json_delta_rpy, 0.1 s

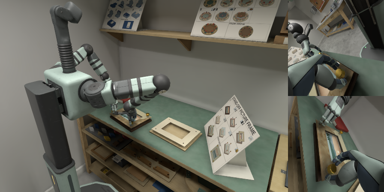R 351 -128 927, 1 1 -100, 82 57 1, 38, tips 13 14 104, 20 65 105, 6 64 105, -8 34 56. L 365 86 927, 0 0 -100, 39 92 0, 37, tips 13 -14 104, 20 -64 105, 6 -64 105, -8 -34 56. Base. Camera -343 -886 1617, 66 61 -43, 68 -74 -1

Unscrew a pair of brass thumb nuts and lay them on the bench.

{"right": {"grip": 0.38, "thumb": {"thumb_x": -0.1, "thumb_y": 4.0, "thumb_z": 0.0}, "index": {"index_x": 0.0, "index_y": -4.0, "index_z": 0.0}, "middle": {"middle_x": 0.0, "middle_y": -3.8, "middle_z": 0.0}}, "left": {"position": {"x": -0.1, "y": 0.1, "z": 0.6}, "grip": 0.37, "thumb": {"thumb_x": 0.0, "thumb_y": -3.0, "thumb_z": 0.0}, "index": {"index_x": -0.2, "index_y": 3.8, "index_z": 0.0}, "middle": {"middle_x": 0.0, "middle_y": 4.0, "middle_z": 0.0}}}
